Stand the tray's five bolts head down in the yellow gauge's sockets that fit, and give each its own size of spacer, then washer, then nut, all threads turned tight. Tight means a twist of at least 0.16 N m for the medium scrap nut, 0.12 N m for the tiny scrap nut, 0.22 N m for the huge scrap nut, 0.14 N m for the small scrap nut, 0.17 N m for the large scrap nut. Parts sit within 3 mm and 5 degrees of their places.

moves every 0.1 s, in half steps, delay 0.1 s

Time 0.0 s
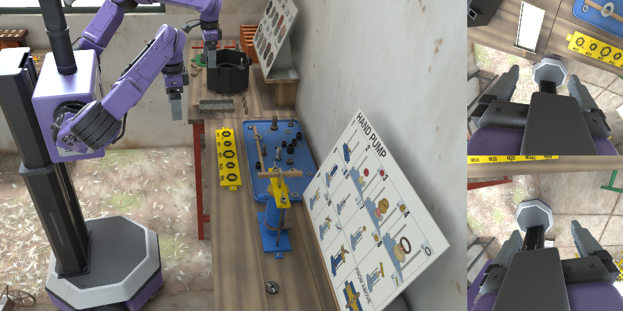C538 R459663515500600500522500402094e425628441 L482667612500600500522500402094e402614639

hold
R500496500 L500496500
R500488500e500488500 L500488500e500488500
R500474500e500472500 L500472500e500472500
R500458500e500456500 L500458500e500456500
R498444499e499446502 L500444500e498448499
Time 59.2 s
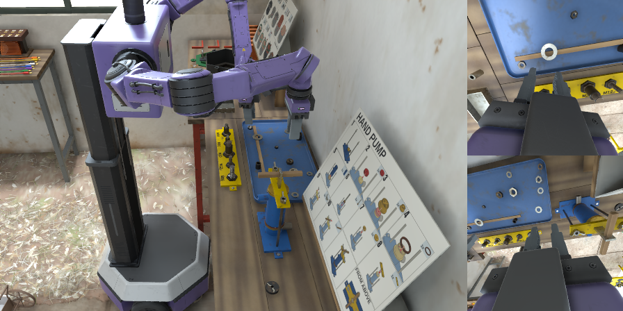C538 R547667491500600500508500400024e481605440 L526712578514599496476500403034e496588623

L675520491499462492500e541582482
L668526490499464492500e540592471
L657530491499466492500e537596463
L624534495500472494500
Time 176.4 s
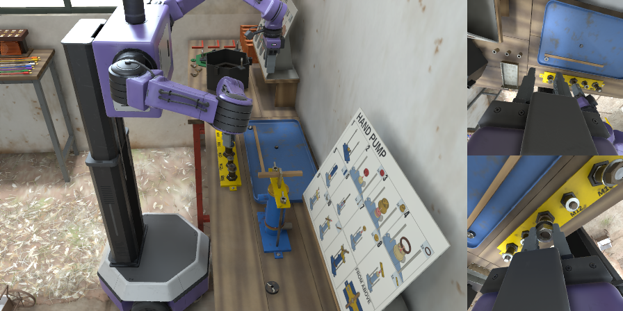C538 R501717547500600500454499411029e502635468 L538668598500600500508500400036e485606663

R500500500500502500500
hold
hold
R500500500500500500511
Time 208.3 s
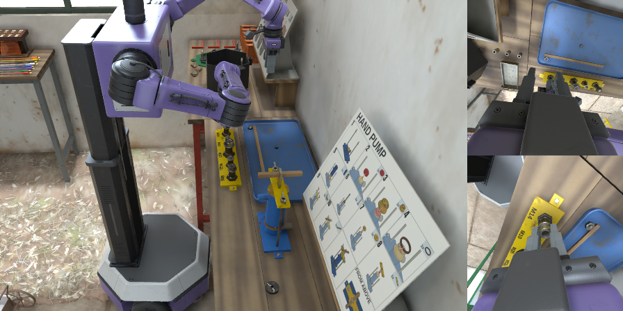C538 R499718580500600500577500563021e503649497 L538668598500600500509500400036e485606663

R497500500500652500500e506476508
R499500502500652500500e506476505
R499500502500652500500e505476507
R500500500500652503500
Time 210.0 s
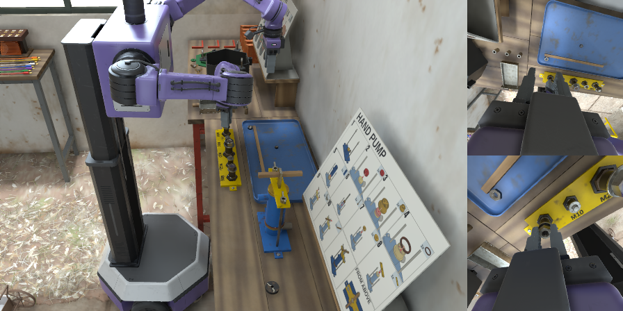C538 R498719580499600500463500407021e505635501 L538668598500600500509500400036e485606663

hold
hold
R500500500500474500500
R500500500500428500500e498516496
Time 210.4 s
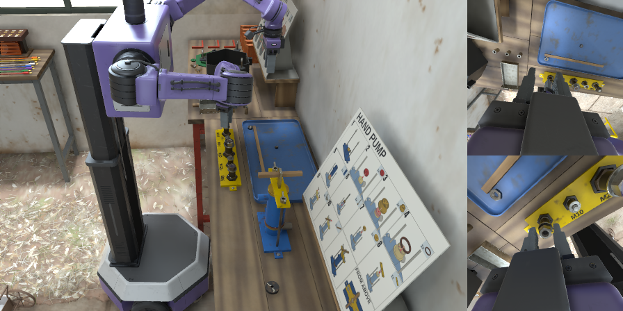C538 R498718580499600500463500407031e505635501 L538668598500600500509500400036e485606663

R500500500500384500500e498524490
R500500500501360498500e496532492
R500500500501352498500e496532489
R498502499500350500500
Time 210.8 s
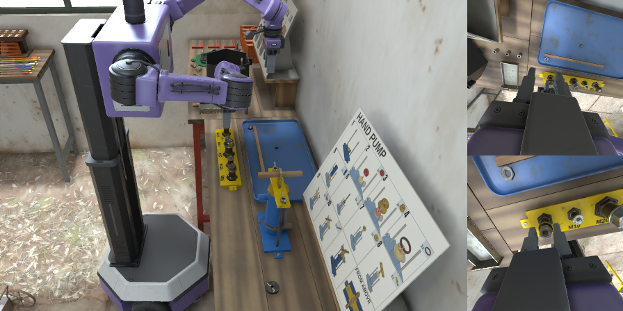C538 R498718580499600500515500401031e505638500 L538668598500600500509500400036e485606663

R500500500500348500500e495528493
R500500500500348500500e494530495
R500500500500348500500
R500500500500350500500e494526492
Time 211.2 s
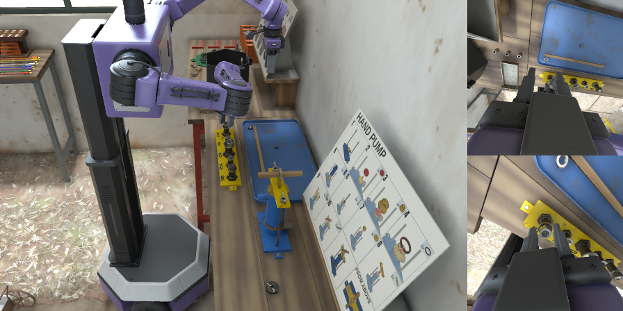C538 R498718580499600500585501447031e504643499 L538668598500600500509500400036e485606663

R500500500501350498500e494526492
R500500500501350498500e492528494
R500500500500348500500e494522495
R500500500500348500500e493522496
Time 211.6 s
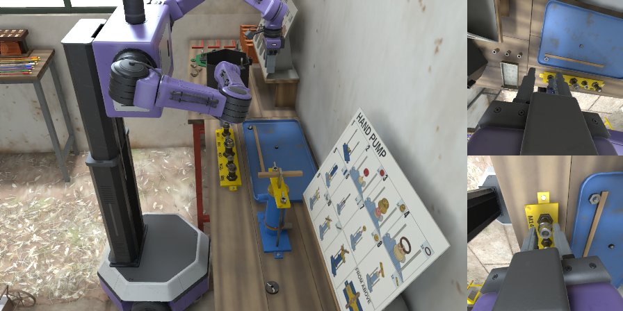C538 R498719580500600500595500531031e503647498 L538668598500600500509500400036e485606663

R500500500500348500500e493522496
R500500500501348498500e493522496
R498500499501348498500e493522496
R498500499501348498500e493520496
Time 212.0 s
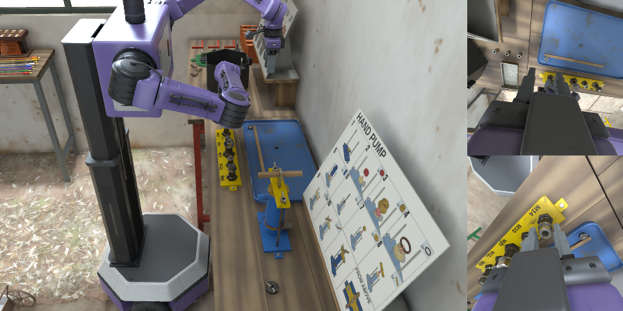C538 R498719580499600500537500593031e502651497 L538668598500600500509500400036e485606663

R500500500500350500500e493520496
R500500500500350500500e493520499
R500500500500350500500e491522498
R500500500500348500500
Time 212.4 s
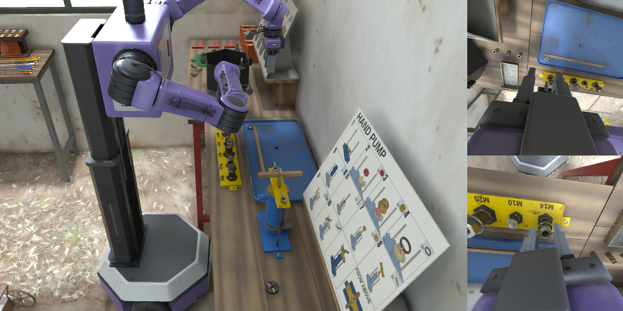C538 R498719580500600500453500588031e501654497 L538668598500600500508500400036e485606663

R500500500500348500500e493516496
R500500500500348500500e491518498
R500500500502374501500
R500500500502422501500
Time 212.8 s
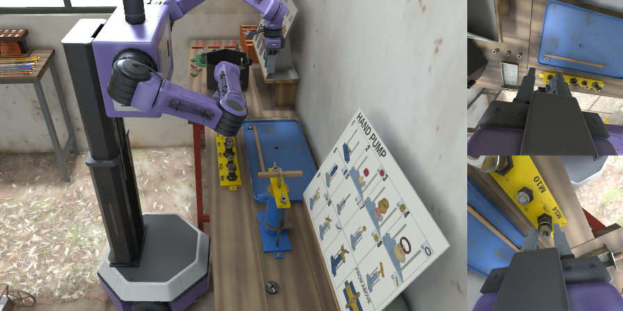C538 R498719580500600500402500521031e499657496 L538668598500600500509500400036e485606663

R501500498500464500469
R500500500
hold
hold
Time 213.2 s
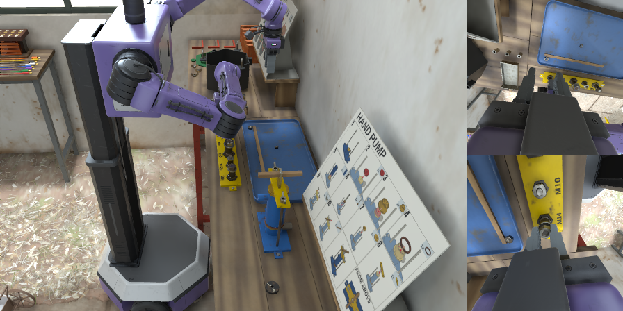C538 R498719580499600500401499486021e499658496 L538668598500600500509500400036e485606663

R500500500500526500500e500500497
R500500500500574500500e501496498
R500500500500616500500
R500500500500640500500e507486498
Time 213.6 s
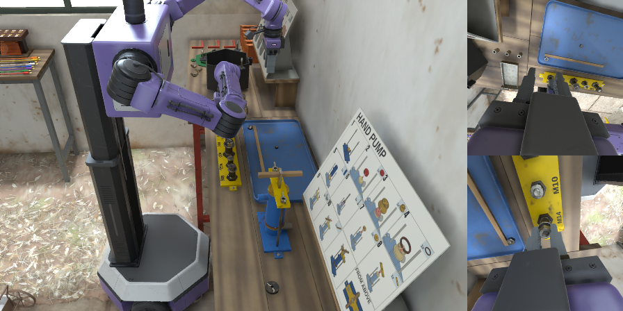C538 R498719580499600500400499499021e499658496 L538668598500600500509500400036e485606663

R500500500500648500500e507484501
R500500500500652500500e507486501
R500500500500652500500e509482502
R498500499500652500500e507482504
